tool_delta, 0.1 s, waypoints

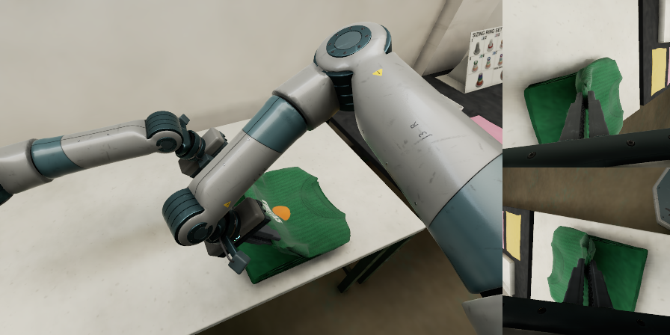R 50 545 265, 56 79 25, -72 62 -31, 8. L -38 544 468, 56 79 25, 72 -62 32, 8. Base. Head 0 48. Camera 738, 0 75 67, 100 0 0

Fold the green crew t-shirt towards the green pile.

R501533515500500500499 L499467516500500500499 B500500500 E498502
